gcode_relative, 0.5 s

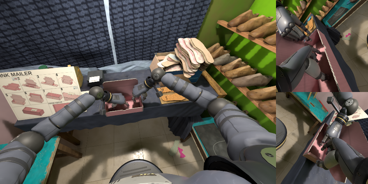R 513 -90 825, 8 -3 -100, 1 100 -3, 25, tips 15 19 124, 15 74 126, 6 43 74, -10 40 66, -21 39 60. L 519 36 765, 15 1 -99, -7 100 0, 60, tips 11 3 124, 14 -98 125, 6 -44 73, -10 -41 65, -21 -40 58. Base. Head -10 50. Camera 122 -15 1376, 64 -11 -76, -17 -98 0

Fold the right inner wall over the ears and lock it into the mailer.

T1 G91 G1 X1.7 Y10.9 Z-4.6 A0.0 B0.0 C0.0 S24.2
T2 G91 G1 X0.0 Y0.0 Z0.0 A0.0 B0.0 C0.0 S58.9
